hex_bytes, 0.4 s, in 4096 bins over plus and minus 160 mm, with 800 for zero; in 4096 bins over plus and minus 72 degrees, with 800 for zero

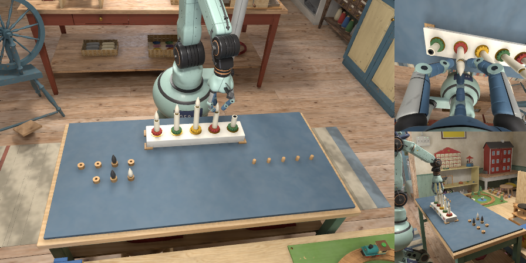R 125 737 921, 0 100 0, -98 0 21, 28, tips 0 -22 147, 19 11 147, -19 12 147. Base. Camera 913, 4 69 72, 100 -6 0

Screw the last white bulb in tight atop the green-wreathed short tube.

94688F545802803670C2A8007E37FF8198178017DE80C800800800800
